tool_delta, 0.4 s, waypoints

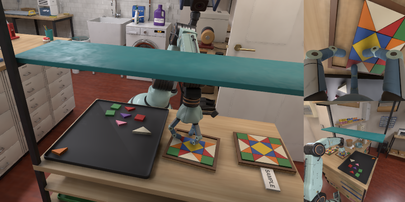R 156 525 694, 1 100 -5, -56 -4 -83, 44, tips 0 -31 132, 26 14 133, -26 15 132. Base. Camera 547, 2 47 88, 100 -4 0

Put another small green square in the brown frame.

R500500496500500500504t500499500i502501500m498501500 B500500500
